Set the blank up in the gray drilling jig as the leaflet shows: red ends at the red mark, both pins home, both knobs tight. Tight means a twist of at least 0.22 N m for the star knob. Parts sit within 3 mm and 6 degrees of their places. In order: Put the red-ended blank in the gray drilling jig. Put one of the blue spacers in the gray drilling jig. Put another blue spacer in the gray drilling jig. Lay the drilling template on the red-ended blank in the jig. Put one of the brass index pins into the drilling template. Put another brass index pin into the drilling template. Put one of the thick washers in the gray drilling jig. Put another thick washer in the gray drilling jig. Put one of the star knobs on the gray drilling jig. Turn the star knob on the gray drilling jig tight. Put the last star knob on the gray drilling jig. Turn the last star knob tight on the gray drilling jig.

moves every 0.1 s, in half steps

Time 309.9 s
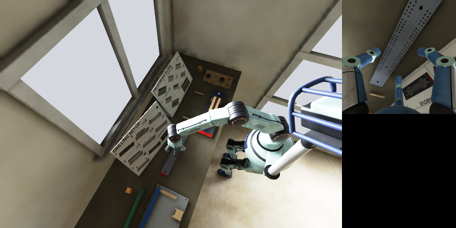C562 R498794344500600500411500546091t500446647i546527646m454527647e577695353

R488516488
R492530490502498501500
R495536496
R500534500
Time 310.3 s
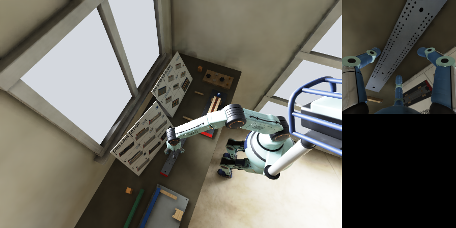C562 R497800342500600501411499545091t500446647i546527646m454527647e575699352

R499528502
R500518500
R500508500t500505500i495497500m504498500
hold
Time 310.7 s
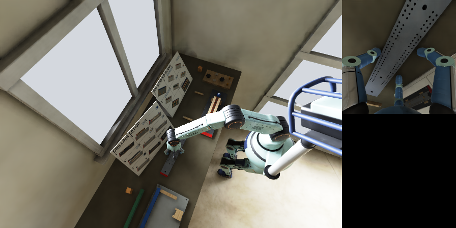C562 R497804342499600501411499545087t500449647i544525646m455526647e574701352

R500504500t500505500m504498500
Rt500499500i496497500m504498500
Rt500499500i496497500m504497500
Ri496498500m504497500
